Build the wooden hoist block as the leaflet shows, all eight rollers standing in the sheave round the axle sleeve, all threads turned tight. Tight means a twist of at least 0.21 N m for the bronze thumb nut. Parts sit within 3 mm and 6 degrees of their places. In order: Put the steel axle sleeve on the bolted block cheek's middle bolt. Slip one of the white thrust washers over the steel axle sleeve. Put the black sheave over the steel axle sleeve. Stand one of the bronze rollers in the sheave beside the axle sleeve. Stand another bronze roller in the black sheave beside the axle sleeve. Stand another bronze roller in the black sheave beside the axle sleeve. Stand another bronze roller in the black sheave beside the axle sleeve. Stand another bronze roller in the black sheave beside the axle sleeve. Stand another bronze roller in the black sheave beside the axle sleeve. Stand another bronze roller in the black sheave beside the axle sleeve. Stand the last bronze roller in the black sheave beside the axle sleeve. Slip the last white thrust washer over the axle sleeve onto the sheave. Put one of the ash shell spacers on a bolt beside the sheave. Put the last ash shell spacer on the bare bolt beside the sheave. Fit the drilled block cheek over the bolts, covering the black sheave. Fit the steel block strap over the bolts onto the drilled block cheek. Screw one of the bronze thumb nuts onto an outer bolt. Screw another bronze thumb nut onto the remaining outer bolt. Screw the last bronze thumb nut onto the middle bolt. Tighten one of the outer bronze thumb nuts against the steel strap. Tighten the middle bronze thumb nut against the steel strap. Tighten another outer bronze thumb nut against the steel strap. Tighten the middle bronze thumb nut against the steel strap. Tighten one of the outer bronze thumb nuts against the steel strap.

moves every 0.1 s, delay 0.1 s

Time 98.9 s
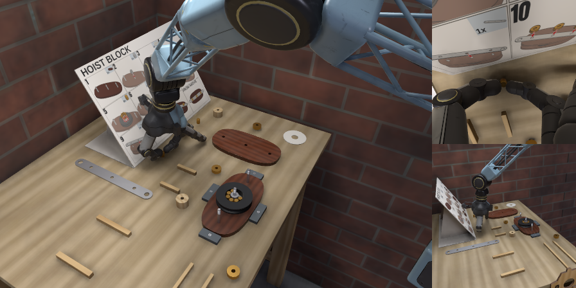C539 R464668447490599510573500568005t500484658i530624657m500513661r470625657e521529363

Rt500500498i500499501m500496497r500499501
Rt500502498i500496503m500495496r500496504
Rt500504498i500494505m500495497r500494505
Ri500494505r500493506
Ri500492506m500494498r500493506
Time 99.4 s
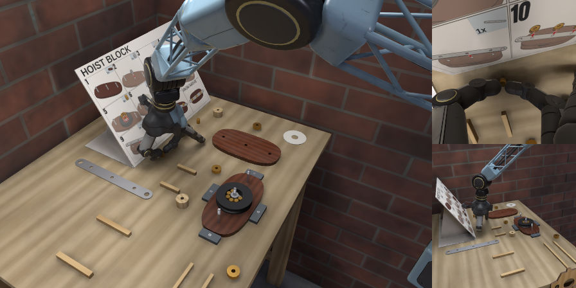C539 R464668447490599510573500568005t500483658i530619662m500511660r470619662e521529363

Rt500505498i500492506m500493497r500492506
Rt500505497i500492506
R501499500i500492505m500492496r500495504
R503494500i500493505r500494504
R507488499500498500500
